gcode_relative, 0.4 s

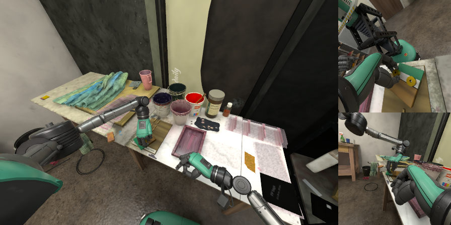R 329 61 93, -13 70 -70, 61 61 50, 0, tips 21 44 81, 18 48 124, 6 44 75, -10 40 66, -22 38 60. L 435 277 47, 3 -3 -100, 95 32 1, 16, tips 15 -32 123, 24 -63 125, 5 -62 124, -10 -43 56, -22 -42 51. Base. Camera 139 26 595, 69 23 -69, 29 -96 -4

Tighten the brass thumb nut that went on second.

T2 G91 G1 X0.0 Y0.0 Z6.3 A-0.2 B0.2 C8.1 S17.8
T2 M100 (thumb) -1.8 25.0 9.0
T2 M100 (index) 2.0 -12.9 4.0
T2 M100 (middle) -0.2 -11.6 4.6
